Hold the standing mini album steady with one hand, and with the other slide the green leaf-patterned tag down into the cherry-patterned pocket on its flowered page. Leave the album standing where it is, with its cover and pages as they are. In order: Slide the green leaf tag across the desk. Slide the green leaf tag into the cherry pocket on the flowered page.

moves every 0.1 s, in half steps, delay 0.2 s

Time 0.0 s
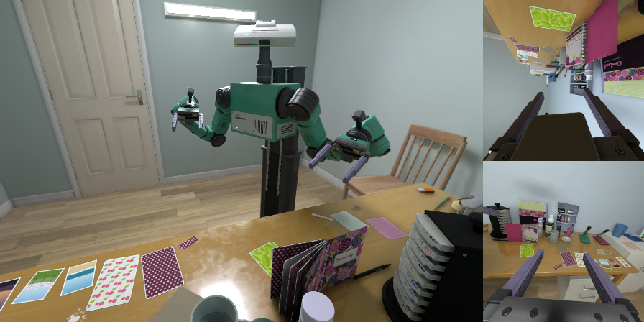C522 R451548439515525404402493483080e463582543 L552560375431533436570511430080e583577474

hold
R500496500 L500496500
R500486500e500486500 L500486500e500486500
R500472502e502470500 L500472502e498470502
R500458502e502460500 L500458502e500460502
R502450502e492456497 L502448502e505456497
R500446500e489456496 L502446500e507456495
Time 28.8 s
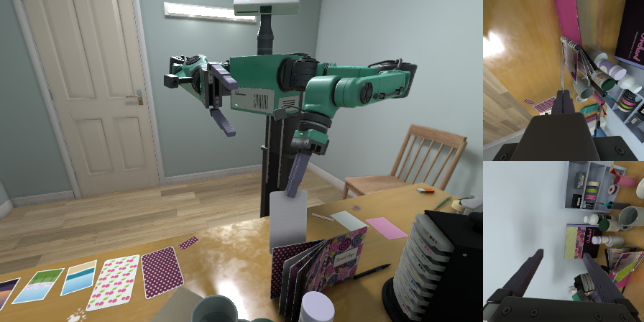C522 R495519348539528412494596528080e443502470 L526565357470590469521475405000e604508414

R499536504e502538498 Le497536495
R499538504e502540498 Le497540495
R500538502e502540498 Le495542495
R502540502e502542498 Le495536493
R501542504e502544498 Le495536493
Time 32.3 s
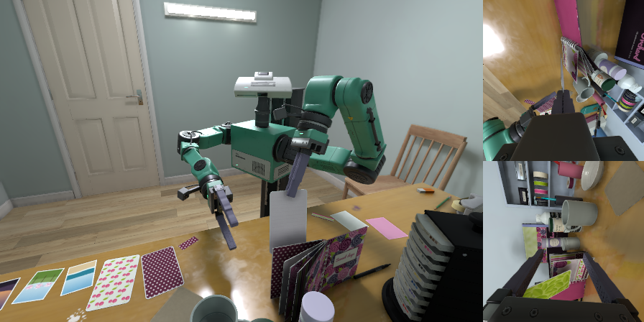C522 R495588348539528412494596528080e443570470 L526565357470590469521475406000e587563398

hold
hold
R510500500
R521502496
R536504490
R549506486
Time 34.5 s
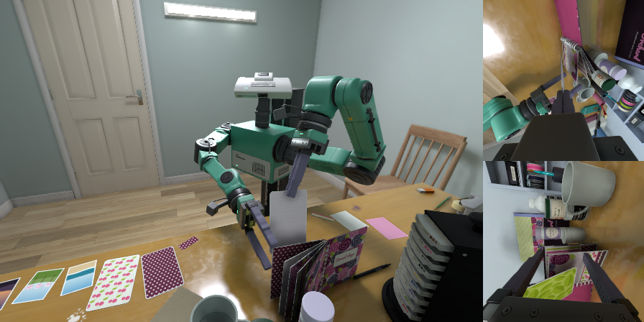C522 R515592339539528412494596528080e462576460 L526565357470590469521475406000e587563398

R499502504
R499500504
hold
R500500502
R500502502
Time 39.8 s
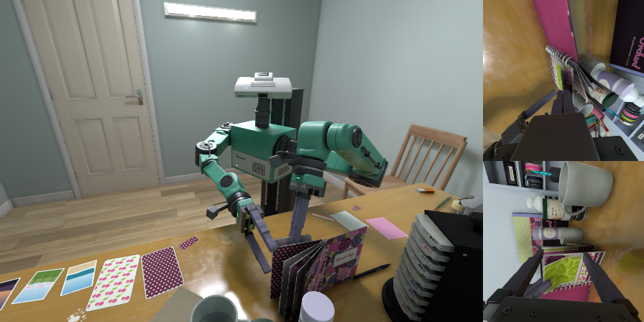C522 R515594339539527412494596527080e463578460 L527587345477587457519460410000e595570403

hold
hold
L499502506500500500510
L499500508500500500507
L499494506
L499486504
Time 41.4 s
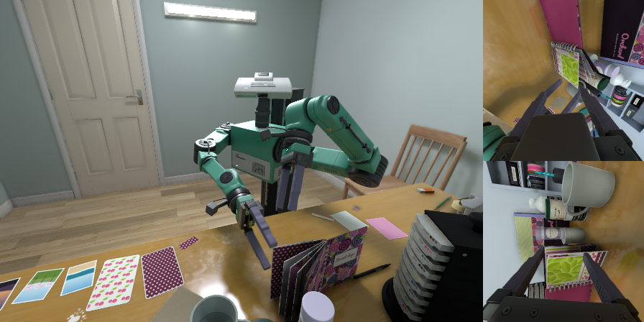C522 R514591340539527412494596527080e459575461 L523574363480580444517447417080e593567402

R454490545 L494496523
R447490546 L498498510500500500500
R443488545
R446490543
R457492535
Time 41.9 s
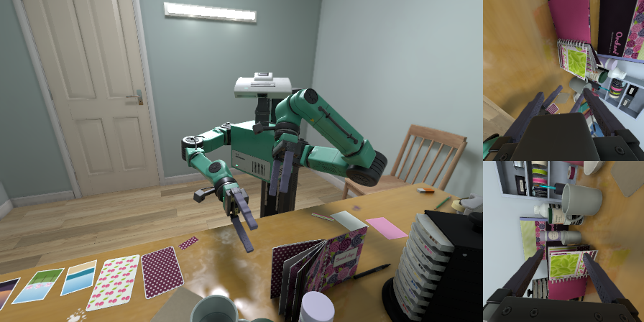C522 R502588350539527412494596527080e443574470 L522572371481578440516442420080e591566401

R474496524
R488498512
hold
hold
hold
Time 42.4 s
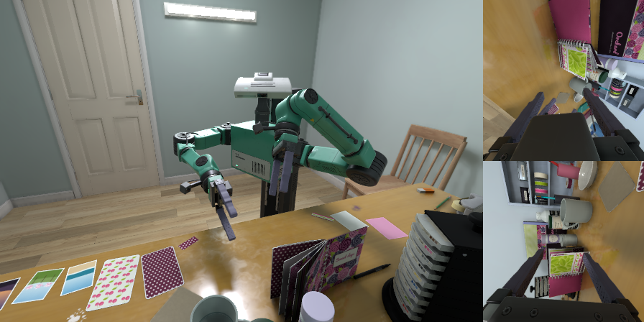C522 R494587357539527412494596527080e437572475 L522572371481578440516442420080e592566401

hold
hold
R500498502
R498498500
hold
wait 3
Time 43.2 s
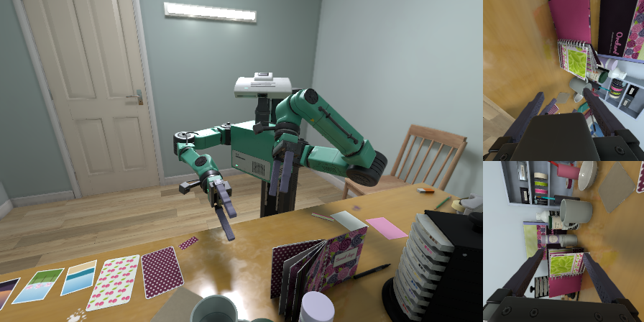C522 R494587356539528412494596527080e437572475 L522572371481578440516442420080e591566401

hold
hold
hold
hold
hold
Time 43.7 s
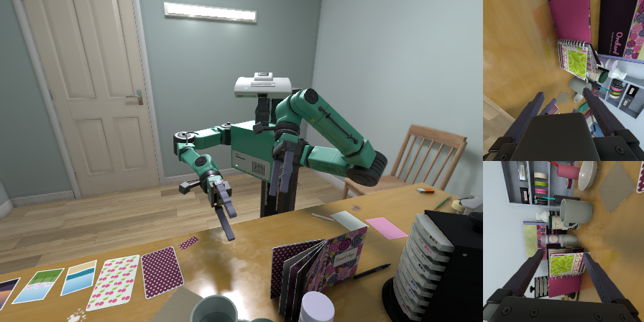C522 R494587356539527412494596527080e437572475 L522572371481578440516442420080e591566401

hold
hold
hold
hold
hold
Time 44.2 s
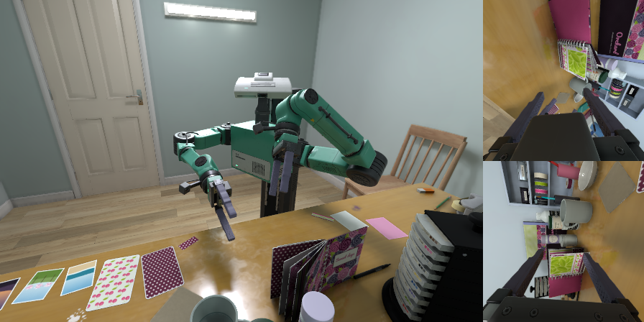C522 R494587356539527412494596527080e437572475 L522572371481578440516442420080e591566401

done
